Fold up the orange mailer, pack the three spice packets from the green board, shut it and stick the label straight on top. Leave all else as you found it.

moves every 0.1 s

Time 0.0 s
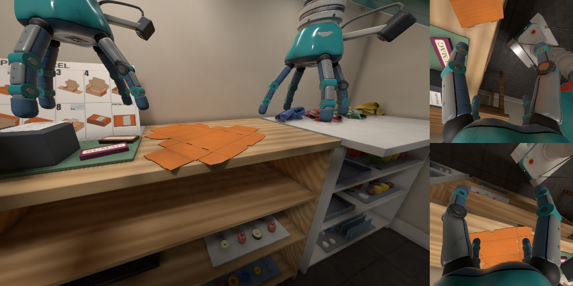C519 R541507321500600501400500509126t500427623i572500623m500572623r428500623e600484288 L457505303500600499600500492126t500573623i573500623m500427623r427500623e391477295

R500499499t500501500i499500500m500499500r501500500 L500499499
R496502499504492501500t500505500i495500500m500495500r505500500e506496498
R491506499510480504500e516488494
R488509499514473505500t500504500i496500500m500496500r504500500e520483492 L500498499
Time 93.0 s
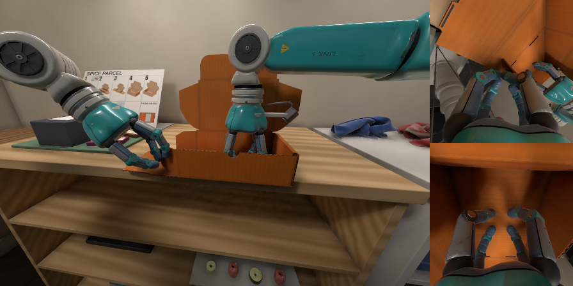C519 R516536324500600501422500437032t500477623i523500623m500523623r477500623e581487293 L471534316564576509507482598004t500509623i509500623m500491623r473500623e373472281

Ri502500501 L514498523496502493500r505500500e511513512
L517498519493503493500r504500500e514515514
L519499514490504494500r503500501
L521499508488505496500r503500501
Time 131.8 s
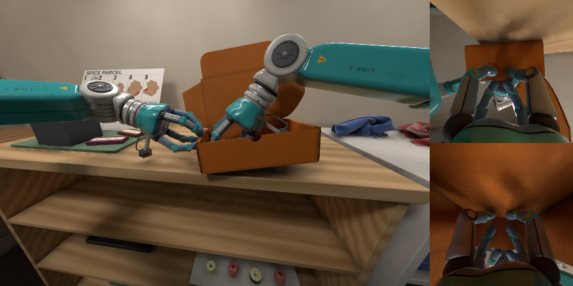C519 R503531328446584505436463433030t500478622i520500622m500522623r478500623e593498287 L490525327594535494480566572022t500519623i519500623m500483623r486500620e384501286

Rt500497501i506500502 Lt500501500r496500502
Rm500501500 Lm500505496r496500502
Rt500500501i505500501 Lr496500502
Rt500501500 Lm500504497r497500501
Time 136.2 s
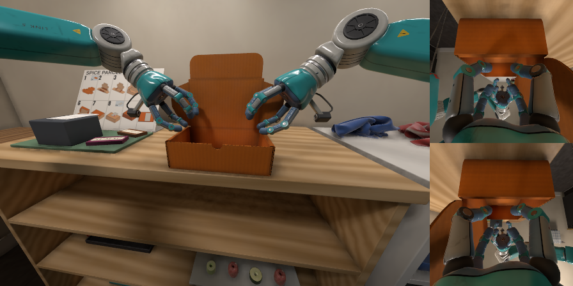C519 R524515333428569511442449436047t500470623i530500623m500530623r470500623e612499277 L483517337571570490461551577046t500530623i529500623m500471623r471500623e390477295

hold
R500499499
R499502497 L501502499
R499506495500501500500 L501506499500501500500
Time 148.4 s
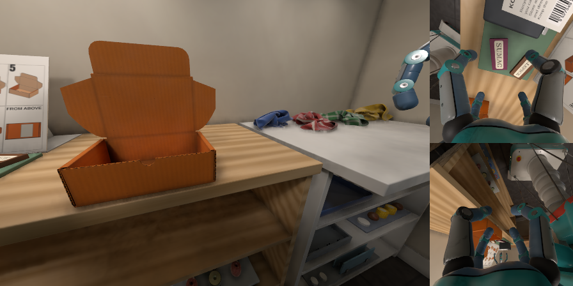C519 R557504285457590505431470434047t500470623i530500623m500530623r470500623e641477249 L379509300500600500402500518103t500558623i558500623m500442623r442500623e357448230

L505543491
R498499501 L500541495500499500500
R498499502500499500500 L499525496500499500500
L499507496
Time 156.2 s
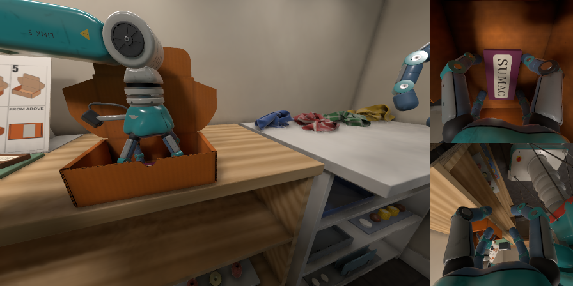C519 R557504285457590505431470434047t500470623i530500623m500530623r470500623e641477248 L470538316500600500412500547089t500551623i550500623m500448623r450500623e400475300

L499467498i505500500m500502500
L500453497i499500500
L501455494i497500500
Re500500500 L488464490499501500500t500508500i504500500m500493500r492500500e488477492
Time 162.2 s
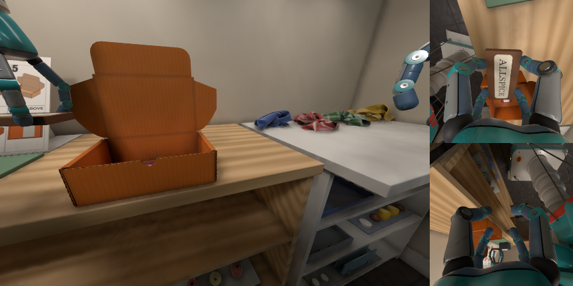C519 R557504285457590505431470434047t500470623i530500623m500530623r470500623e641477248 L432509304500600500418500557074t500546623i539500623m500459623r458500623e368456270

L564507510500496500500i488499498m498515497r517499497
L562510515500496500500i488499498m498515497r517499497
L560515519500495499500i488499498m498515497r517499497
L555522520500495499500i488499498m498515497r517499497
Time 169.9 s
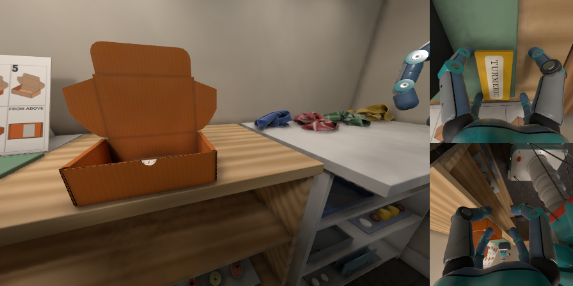C519 R557504285457590505431470434047t500470623i530500623m500530623r470500623e641477248 L312536298501600500448500414110t500562623i563500623m500438623r438500623e356461245

Lt500489500i488500500m500512500r512500500
Lt500494500i488500500m500512500r511500500
Lt500496500i488500500m500512500r512500500
Lt500496500i487500500m500512500r512500500
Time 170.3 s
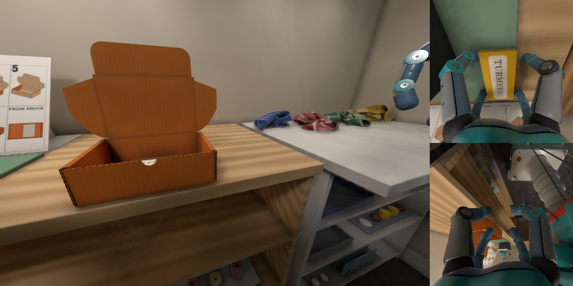C519 R557504285457590505431470434047t500470623i530500623m500530623r470500623e641477249 L312536298500600500448500414084t500550623i551500623m500453623r453500623e356461245

Lt500494500i487500500m500512500r512500500
Lt500493500i488500500m500499500r499500500
Lt500492500i501500501
Lt500499500i498500500m500504499r504500499
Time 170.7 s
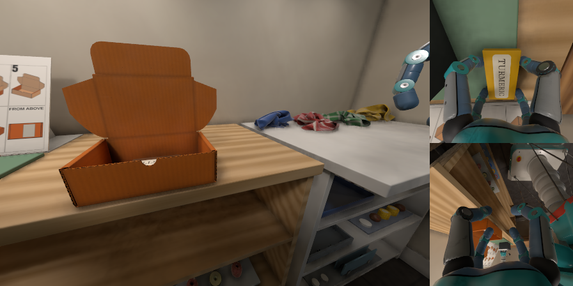C519 R557504285457590505431470434047t500470623i530500623m500530623r470500623e641477249 L311536298500600500448500414075t500545623i543500623m500456623r454500624e356461245

Lt500496499i491500499m500514498r513500498
L500500500t500491498i483500497m500520496r519500496
Lt500489498i481500496m500520496r520500496
hold
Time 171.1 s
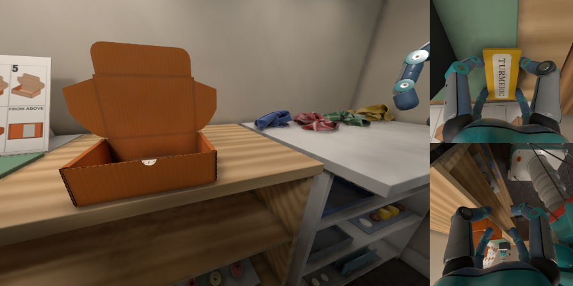C519 R557504285457590505431470434047t500470623i530500623m500530623r470500623e641477249 L311536298500600500448500414071t500544623i541500622m500459623r457500623e356461245

Li484499497r518499497
Lr518499497
Li485499498r518499497
L500494500
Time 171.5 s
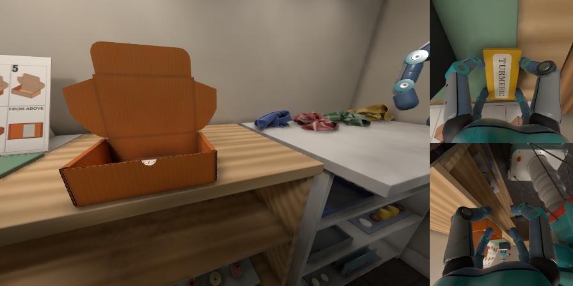C519 R557504285457590505431470434047t500470623i530500623m500530623r470500623e641477248 L311536298500600500448500414071t500544623i540500622m500459623r457500623e356461245

L500483499
L500465499500503500500
L501445499500509500500
L510439500500514500500
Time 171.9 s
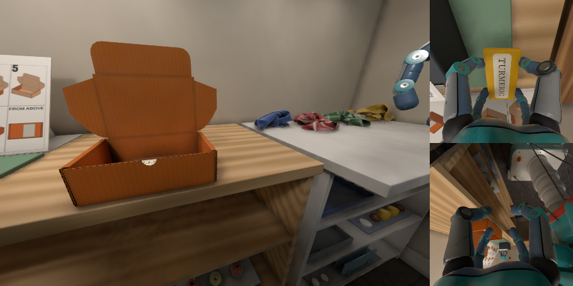C519 R557504285457590505431470434047t500470623i530500623m500530623r470500623e641477248 L312522298500600500443500418071t500544623i540500623m500459623r457500623e356457242

L526445502500516500500i484499497m499518496r518499497
L544461502500516500500i484499497m499518496r518499497
L558478501500516500500i484499497m499518496r518499497
L565492499500515500500i484499497m498518496r518499497e502490475
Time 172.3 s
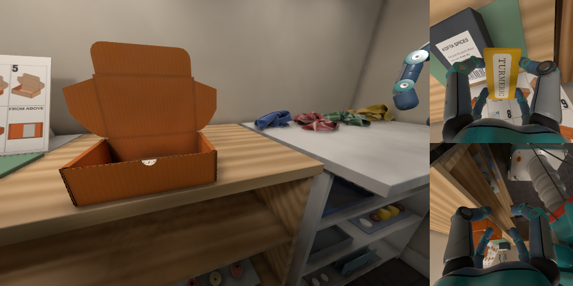C519 R557504285457590505431470434047t500470623i530500623m500530623r470500623e641477249 L329505299500600500425499434071t500544623i540500623m500459623r457500623e357449232

L568497498500515500500i484499497m498518496r518499497e501495479
L568499498500515499500i484499497m498518496r518499497e501497486
L567500498500515499500i484499497m498518496r518499497e501498494
L568500498500515499500i484499497m498518496r518499497
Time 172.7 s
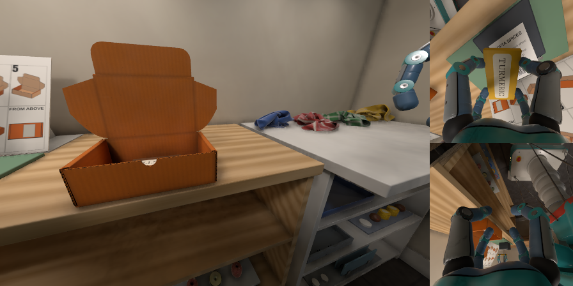C519 R557504285457590505431470434047t500470623i530500623m500530623r470500623e641477249 L358505298499600500412499453071t500544623i540500623m500459623r457500623e358447226

L569499499500515499500i484499497m498518497r518499498
L568500500500515499500i484499497m498518497r518499498
L567501501500514499500i484499497m498518496r518499497
L568502502499514499500i484499497m498518496r518499497
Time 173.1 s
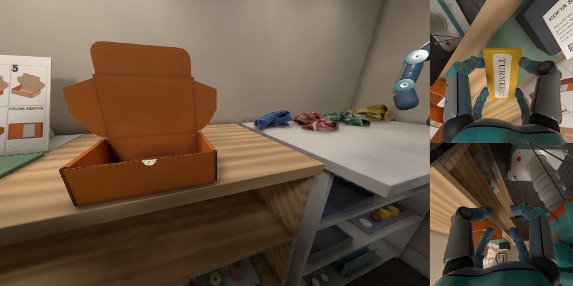C519 R557504285457590505431470434047t500470623i530500623m500530623r470500623e641477249 L388506298499600500404499473071t500544623i540500623m500459623r457500623e358448233

L568502504499515500500i484498497m498518496r518498497
L568502505500515500500i484498497m497518496r518498497e508510554
L567502505500515499500i484498497m497518496r518498497e514509557
L566503505500515499500i484498497m497518496r518498497e522511561
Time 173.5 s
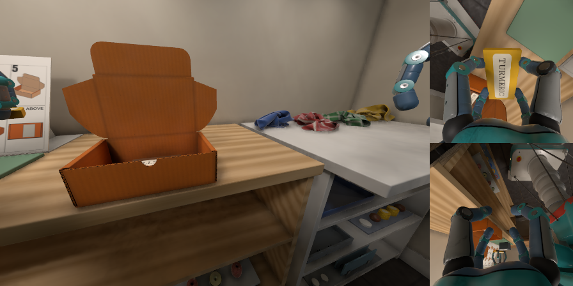C519 R557504285457590505431470434047t500470623i530500623m500530623r470500623e641477248 L418508300499600500400499496071t500544623i540500623m500459623r457500623e361453256

L566505507500515500500i484498497m497518496r518498497e531511564
L566506512500515500500i484498497m497518496r518498497
L564508516500515499500i485498497m497518496r518498497
L563511519500515499500i485498497m497518496r518498497
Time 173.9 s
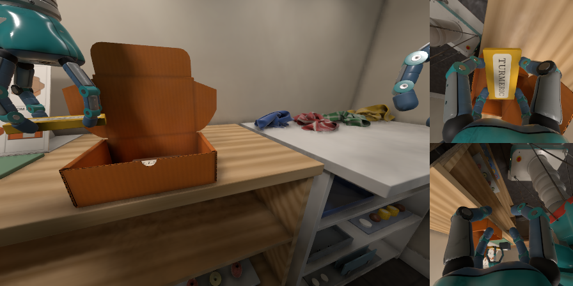C519 R557504285457590505431470434047t500470623i530500623m500530623r470500623e641477248 L446511306500600499402500519071t500544623i540500623m500459623r457500623e378459283

L561514521501515500500i485498497m497518496r518498497
L552524520501516500500i485498497m497518496r518498497
L535540517501516500500i485498497m497518496r518498497
L519541511500513499500i485498497m497518496r518498497
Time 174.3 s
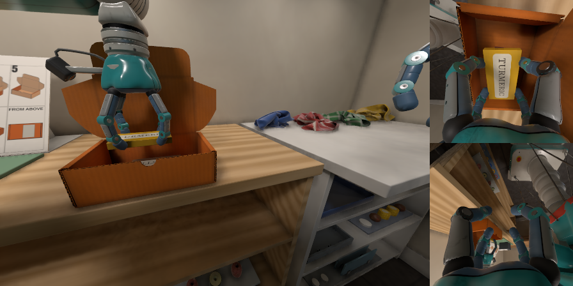C519 R557504285457590505431470434047t500470623i530500623m500530623r470500623e641477248 L468523314499600500409499541071t500544623i541500623m500459623r457500623e398467299

L507528505i485498497m497518496r518498497
L500514501i485498497m497518496r518498497e499506500
L499506499501500500500i485498497m497518496r518498497e500500500
L499502499i485498497m497518496r518498497
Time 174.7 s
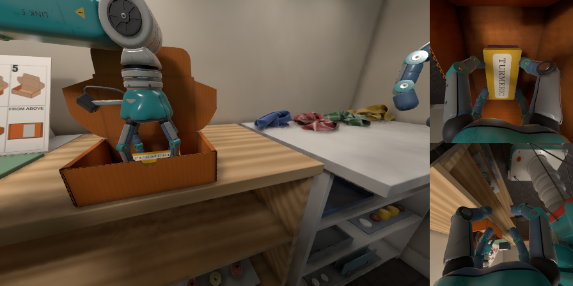C519 R557504285457590505431470434047t500470623i530500623m500530623r470500623e641477248 L470532316500600500411500546071t500544623i540500623m500459623r457500623e400472300

Li485498497m497518496r518498497
Li485498497m496518496r518498497
Li485498497m496518496r518498497
Li485498497m496518496r518498497
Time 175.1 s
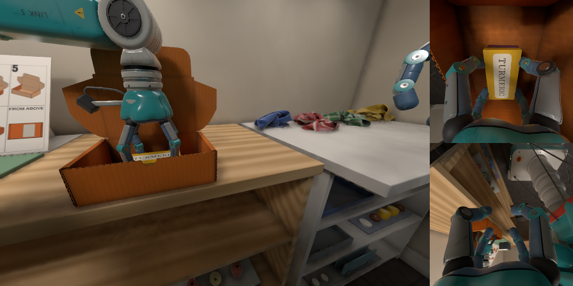C519 R557504285457590505431470434047t500470623i530500623m500530623r470500623e641477248 L470532316500600500411500546071t500544623i540500623m500459623r457500623e400472300

Lt500495500i493499499m498509499r509499499
Lt500499500i500500501m500500501r501500500
Lt500501500i501500500m500499500r499500500
Lt500503500i502500500m500498500r498500500
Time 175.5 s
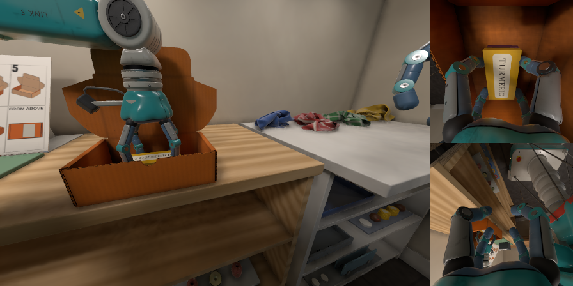C519 R557504285457590505431470434047t500470623i530500623m500530623r470500623e641477248 L470532316500600500411500546074t500545623i542500623m500457624r456500623e400472300

Lt500504500i503500500m500497500r497500500
Lt500505500i507500500m500493500r495500500
Lt500504500i508500500m500493500r495500500
Lt500501500i505500500m500495500r497500500
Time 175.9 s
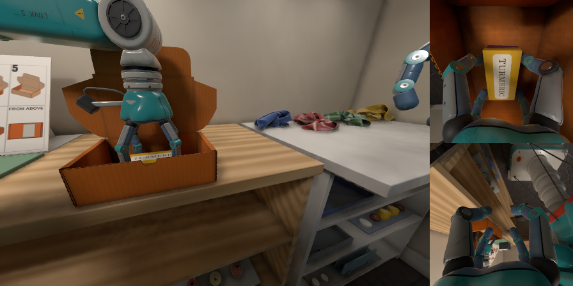C519 R557504285457590505431470434047t500470623i530500623m500530623r470500623e641477248 L470532316500600500411500546086t500550623i548500623m500451624r451500623e400472300

Li502500500m500499500
hold
L500487499
L500466499
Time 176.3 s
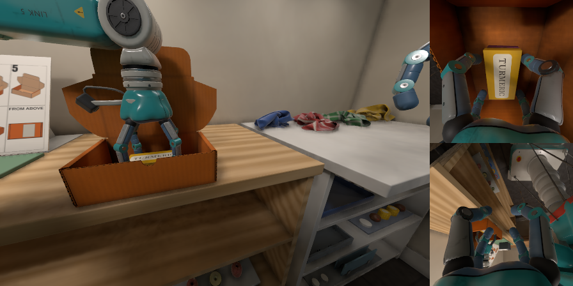C519 R557504285457590505431470434047t500470623i530500623m500530623r470500623e641477248 L470531316500600500411500546087t500550623i550500623m500450624r450500623e400471300

L500459498
L501471495
L502480491
L504479487
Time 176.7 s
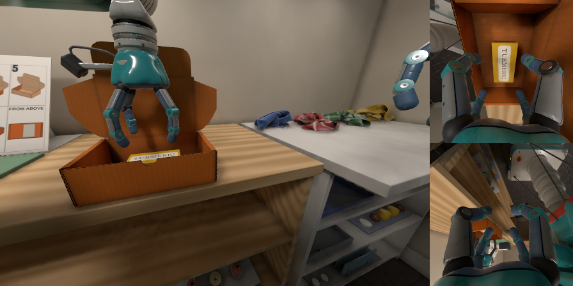C519 R557504285457590505431470434047t500470623i530500623m500530623r470500623e641477248 L471518314500600500411500546087t500550623i550500623m500450624r450500623e400464299

L504480488
L502489493
hold
hold
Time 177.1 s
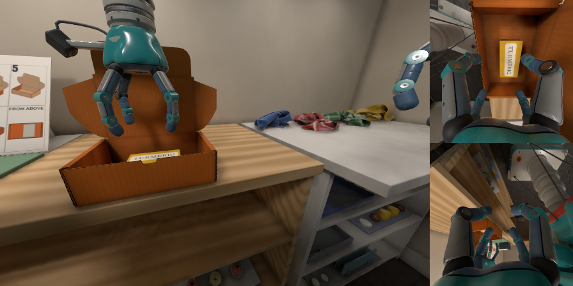C519 R557504285457590505431470434047t500470623i530500623m500530623r470500623e641477248 L472513311500600500411500546087t500550623i550500623m500450624r450500623e401461299

hold
B500500504
B499500515
B498500531
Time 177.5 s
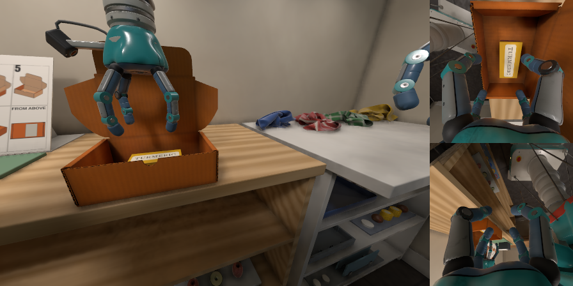C520 R557504285457590505431470434047t500470623i530500623m500530623r470500623e641477248 L472513311500600500411500546087t500550623i550500623m500450624r450500623e401461299

L499498498 B497501546
R499499500 L498499499 B496502557
B496504565
B496506570
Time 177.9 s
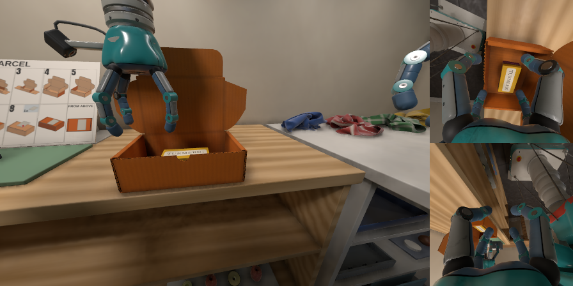C519 R557504285457590505431470434047t500470623i530500623m500530623r470500623e641477249 L471513311500600500411500546087t500550623i550500623m500450624r450500623e400461299

R499498500 B496508568
B496510564
R500499500 B497512555
B497515541
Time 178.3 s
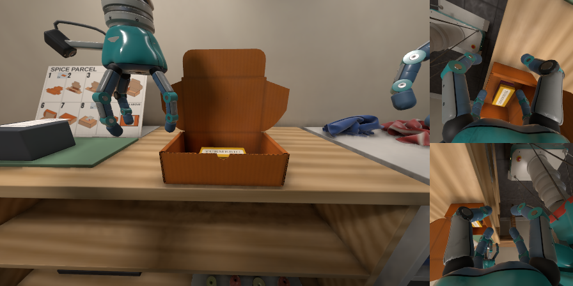C519 R557504285457590505431470434047t500470623i530500623m500530623r470500623e641477249 L471513311500600500411500546087t500550623i550500623m500450624r450500623e400461299

R500499500 B497517523
R501498498 L501498499
hold
hold
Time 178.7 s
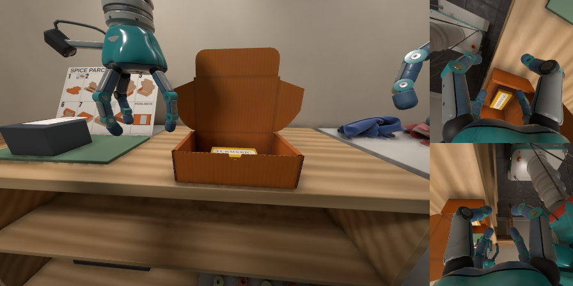C519 R557504285457590505431470434047t500470623i530500623m500530623r470500623e641477249 L471513311500600500411500546087t500550623i550500623m500450624r450500623e400461299

hold
hold
hold
hold
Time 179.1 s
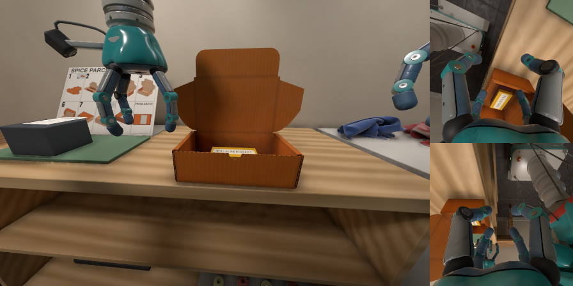C519 R557504285457590505431470434047t500470623i530500623m500530623r470500623e641477249 L471513311500600500411500546087t500550623i550500623m500450624r450500623e400461299

hold
R499496507506488500500t500501499i497500499m500497499r502500499 L499495503500514498500t500499500i499500500r501500500 B500500500
R498494515513475499500t500505499i492500498m500492498r508500498 L499491508500528496500t500495500i493500500m500506500r507500500
R497494519515470499500t500501500i497500500m500497500r502500500 L498490510501533495500t500496500i497500500m500502500r503500500
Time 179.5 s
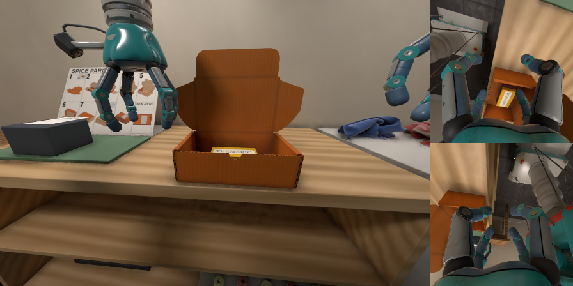C519 R556503288456590505444477420042t500472622i527500622m500527622r472500622e639479252 L471512313503600499423502563084t500549623i548500623m500451624r452500623e399462299

R498493519515471499500t500504499i494500498m500493498r506500498 L498490509502533495500t500496500i495500500m500504500r505500500
R499493518516471499500t500499501i503500501m500503501r497500501 L498489510502533495500i496500500m500503500r503500500
R498493518516471499500i502500501m500502501r498500501 L498488510503533495500t500494500i490500499m500510499r509500499
R498493518515471499500i504500501m500504501 L498489510504533495500t500499500i499500500m500501500r501500500
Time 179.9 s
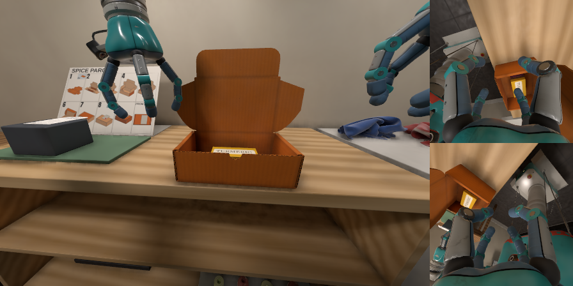C519 R555501297455589506484499401040t500473623i526500623m500526623r473500622e635482258 L471508317511599499463505593074t500544623i542500623m500457623r457500623e396463297

R498493518516471499500i500500501m500501500 L498489510504533495500t500495499i494500499m500506499r506500499
R498493518516471499500t500501500i501500500m500501500 L498488511505533495500t500498500i500500501m500501500r501500500
R498493518516471498500i499500500m500499500 L498489510505533495500t500497500i495500499m500506499r506500499
R497492519516471498500m500500501 L498489510506533495500t500498500i499500500m500502500r501500500
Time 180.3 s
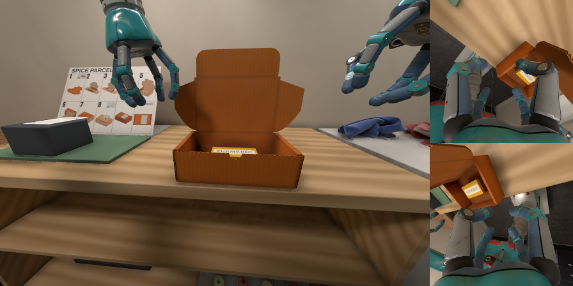C519 R554498305454589507528522407041t500473623i527500623m500527623r473500623e631484263 L470503322518598498512499599066t500540623i539500623m500461623r461500623e395465297

R497493518516471499500m500499500 L498489511507532495500t500497500i495500500m500505500r505500500
R498493518516471499500t500504498i494500498m500494498r506500498 L499489511507532495500i499500501m500502501r501500501
R498493518516471498500t500500501i500500501m500499500r499500500 L499489510507532495500t500497500i496500500m500504500r504500500
R498493518516472498500t500503499i496500499m500495499r504500499 L499490510508532495500t500493499i490500498m500510498r510500498
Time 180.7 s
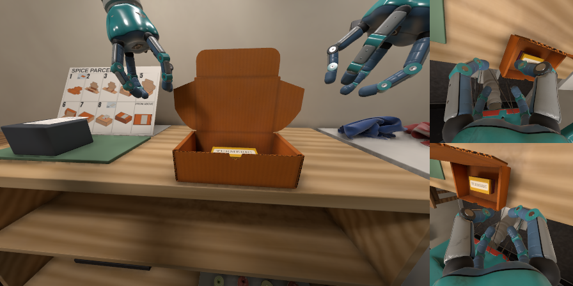C519 R553496314453588508565540435036t500475622i524500622m500524622r475500622e626485269 L469499327525597497556487582059t500537623i536500623m500465623r465500623e394467297

R498493518516472498500t500498501i501500501m500502501r498500501 L499490510509532495500t500496500i497500500m500503500r503500500
R498493518517471498500t500500501i501500500r500500501 L500491510510531495500t500497500i496500500m500505500r504500500
R497493518517471498500t500499501i501500501m500502501r498500501 L500491510511531494500t500499501i501500501m500499501r499500501
R498493518516471498500t500501500r500500501 L500492510511531494500t500499500i497500500m500503500r503500500
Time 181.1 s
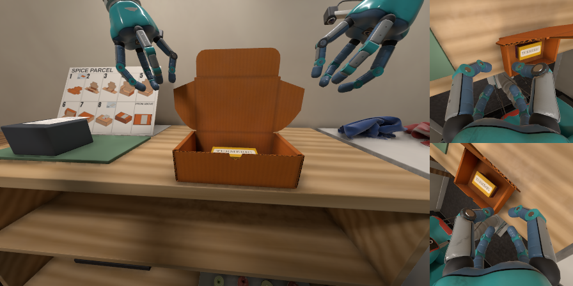C519 R552493322452587509585548479037t500474624i525500623m500525623r474500623e622485273 L469496332532595498585472544049t500532623i530500623m500470623r470500623e395468297

R498493518516471498500t500502500i499500500m500499500r501500500 L501493509511531495500t500494499i491500498m500509498r509500498
R498494518517472498500t500501500i499500500m500499500 L502493509512531495500t500499500i499500500m500501500r501500500
R498494518517472497500 L502494509512531494500t500496500i495500499m500505499r505500499
R498493518517472497500 L502494508513530494500t500499501i502500501m500498501r498500501
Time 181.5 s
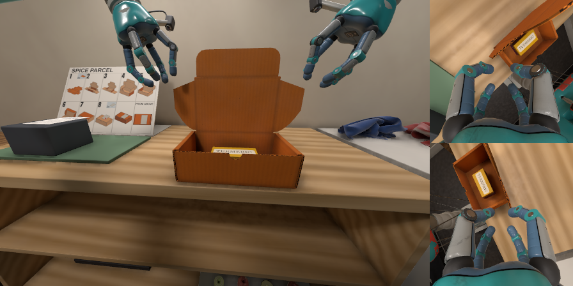C519 R551491330452587509585544528036t500476623i524500623m500524623r475500623e617484278 L470493337539592497592461496041t500529623i526500622m500474622r474500622e396470298

R497493517516473498500 L502495508514530494500t500498500i497500500m500503500r502500500
R499496510510483499500i501500500 L503495508514530494500t500495498i492500498m500508498r508500498
L504496508515530495500t500499500i499500500m500501500r500500501
R500498499 L504497507515529495500t500496499i496500499m500504499r504500499
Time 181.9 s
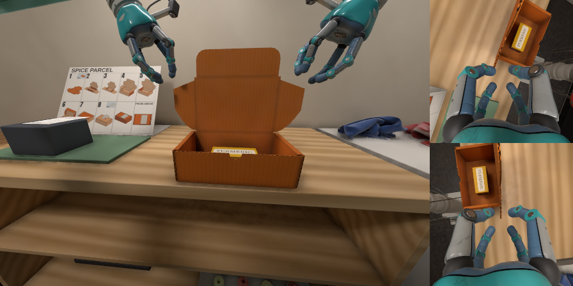C519 R551490335451587510575536555036t500475623i525500623m500524623r475500623e614482280 L472492341546589496575459448033t500525622i521500621m500479621r478500622e398473299

R499500499 L505500507515527494500t500500502i503500502m500497502r497500502
R493510500 L509510504509517496500t500499500i498500500m500502500r503500500
R488520501 L513519500503506499500t500495498i492500497m500508497r509500497
R488520502 L512520498t500500501i502500500m500498500r498500500
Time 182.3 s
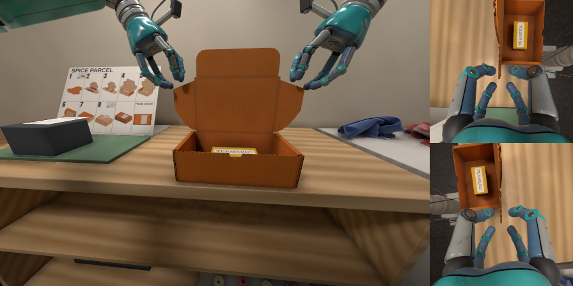C519 R548494336451587510575536555036t500475623i525500623m500524623r475500623e613485280 L476496343550587496556464426029t500523622i520500622m500480622r480500622e400477300

R490514501t500505500i495500500m500496500r504500500 L509515498t500498501i499500501m500501501r501500501
R494507500t500506500m500495500r505500500 L504507498t500498501i500500502m500500502r500500502
Rt500506500i494500500m500495500r505500500 Lt500495500
Rt500506500i494500500m500495500r505500500 Lt500495500i496500500m500504500r504500500
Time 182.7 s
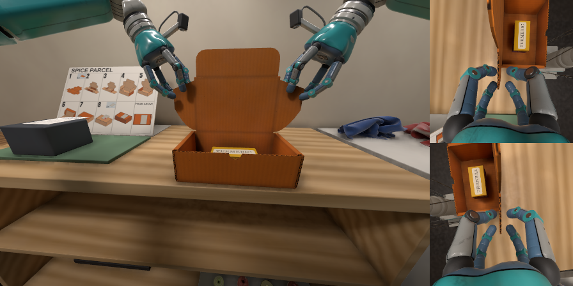C519 R545499336451587510575536555026t500481624i521500623m500520623r479500623e611487281 L478501342550587496557464426025t500520623i519500623m500481623r481500623e401480300

Rt500506500i494500500m500495500r505500500 Lt500496500i496500500m500504500r505500500
Rt500506500i494500500m500494500r505500500 Lt500495500i496500500m500504500r505500500
Rt500506500i494500500m500494500r505500500 Lt500495500i496500500m500504500r505500500
Rt500506500i494500500m500494500r505500500 L500498499t500495500i495500500m500505500r505500500
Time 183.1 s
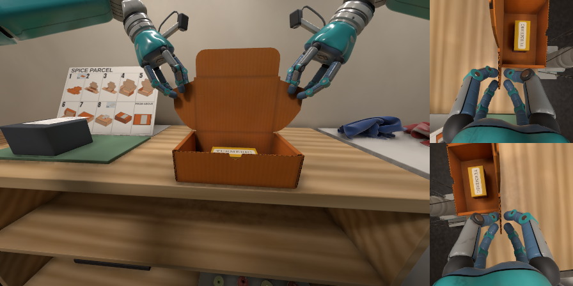C519 R545499336451587510575536555013t500488624i514500624m500514624r484500623e612487281 L478501342550587496557464426016t500514623i515500623m500485623r486500623e401480300

Rt500501500i494500500m500494500r505500500 Lt500495500i495500500m500505500r505500500
Rt500500499r506500499 Lt500496500i495500500m500505500r505500500
Rt500504498i496500498m500496498r503500499 Lt500499499i498500499m500502499r502500499
Rt500510496i491500495m500492495r507500496 Lt500497497i494500496m500506496r506500496
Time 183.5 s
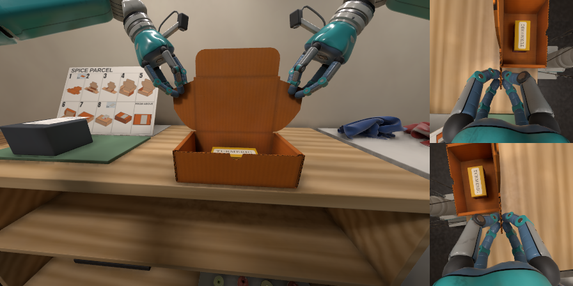C519 R545499336451587510575536555007t500489624i509500624m500510624r489500623e612487281 L478501342550587496557464426007t500510623i511500623m500489624r490500623e401479300

Rt500513493i486500491m500486491r512500492 Lt500494496i489500493m500511493r510500493
Rt500513492i485500490m500485490r514500491
Rt500512493m500486491r511500493 Li492500495m500508495r509500495
Li492500496m500507496r508500496
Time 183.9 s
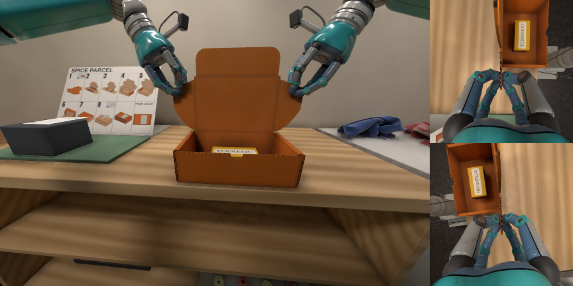C519 R545499336451587510575536555003t500492623i508500622m500509622r492500621e611487281 L478501342550587496557464426004t500508621i509500621m500491621r492500622e401479300

Ri486499492
Li493500496
hold
hold
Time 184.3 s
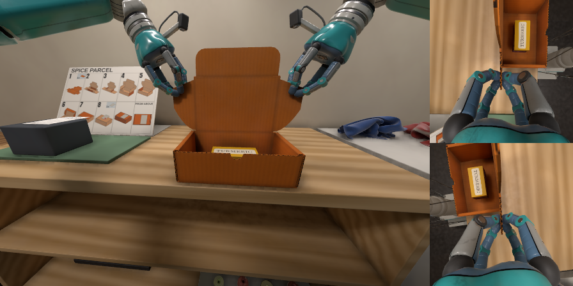C519 R545499336451587510575536555003t500492623i508500622m500509622r492500621e611487281 L478501342550587496557464426004t500508622i509500621m500491621r492500622e401479300

hold
R499498494500512499500 L500498495500488500500
R498498490500523499500 L500498490500475500500
R496498488501528500500i486499491r510499494e509505493 L501498486501467500500
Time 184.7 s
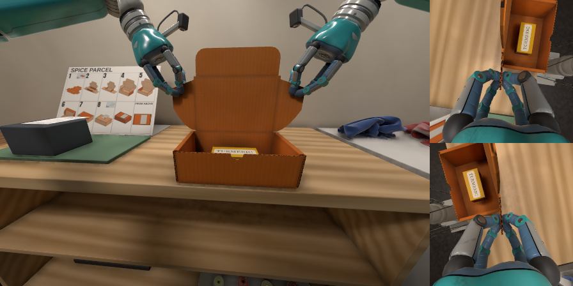C519 R545499335454587518584536541003t500492623i508500622m500509622r492500621e614488279 L478501341549587505569464437005t500508622i509500621m500490622r492500622e397479298

R494498490501530500500i486499492m500486492r510499495e504504496 L504498485500461500500
R491498490500536499500i486499492r509499495e499499501 L507498486500457500500
R488498488500543499500i486499491r509499495 L510498485500455500500t500495497m500510495r508501495
R485498489500546500500i486499491m500485491r509499495 L513498486500453499500t500494497i491501496m500512494r510501495
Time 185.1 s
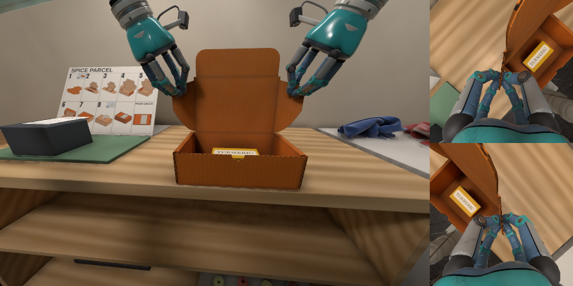C519 R542499331471587540593535492003t500492623i508500623m500509622r492500621e614487279 L480501336536587533593465489005t500508621i509500621m500490622r493500621e395475298

R483498492500546500500i486498491r509499495e476478518 L515499489500453499500t500493496i490501495m500513493r511501494
R482498496500546500500i486498491r509499495e471461520 L516499493500454500500t500492496i489501494m500514493r512501493
R483498498500545499500i486498491r509499495e468454519 L517499495500455500500m500513493e548484514
R486499500500537499500i486498491r509498495e469459514 L514499497500463500500e541477509
